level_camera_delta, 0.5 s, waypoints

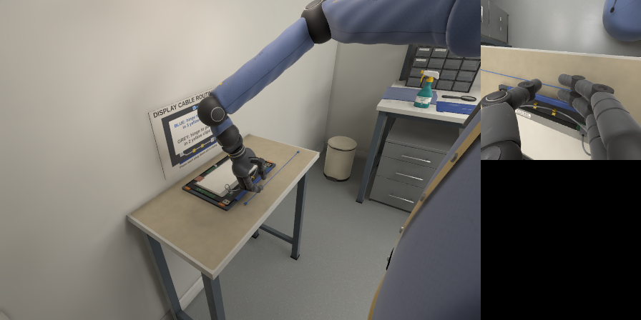R 37 587 763, 36 91 18, -49 35 -80, 29, tips 0 -47 177, 15 4 174, -15 4 174. Base. Camera 1468, -3 52 85, 100 5 0

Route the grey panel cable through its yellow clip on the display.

R494491543486434507501t500499500m500500500 B500500500
